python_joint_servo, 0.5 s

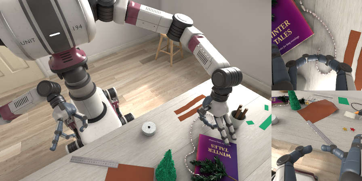R joints 13 37 106 141 -35 84 -33, 364 -86 819, 81 14 -57, 26 -96 13, 22, tips 0 -20 129, 23 101 131, 0 19 131, -23 101 131. L joints 61 55 113 71 -96 -70 11, 594 415 763, 9 -19 -98, -100 -1 -9, 0, tips 0 11 130, 23 -102 130, 0 -6 132, -23 -101 130. Torso joints 200. Camera 790 14 1351, -67 29 -69, 49 87 -11
right.servo_j([0.219, 0.654, 1.855, 2.465, -0.604, 1.470, -0.569])
right.gripper.move(0.022)
right.move_thumb(0.000, -0.020, 0.129)
right.move_index(0.023, 0.101, 0.131)
right.move_middle(0.000, 0.019, 0.131)
right.move_ring(-0.023, 0.101, 0.131)
left.servo_j([1.071, 0.954, 1.973, 1.235, -1.680, -1.226, 0.196])
left.gripper.move(0.000)
left.move_thumb(0.000, 0.011, 0.130)
left.move_index(0.023, -0.102, 0.130)
left.move_middle(0.000, -0.006, 0.132)
left.move_ring(-0.023, -0.101, 0.130)
torso.move(0.200)

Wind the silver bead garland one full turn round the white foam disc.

right.servo_j([0.220, 0.654, 1.856, 2.466, -0.604, 1.472, -0.570])
right.gripper.move(0.021)
right.move_index(0.023, 0.103, 0.128)
right.move_ring(-0.023, 0.103, 0.128)
left.servo_j([1.105, 1.076, 2.054, 1.386, -1.553, -1.307, 0.266])
left.move_thumb(0.000, 0.006, 0.127)
left.move_index(0.023, -0.092, 0.137)
left.move_middle(0.000, 0.001, 0.128)
left.move_ring(-0.023, -0.089, 0.139)
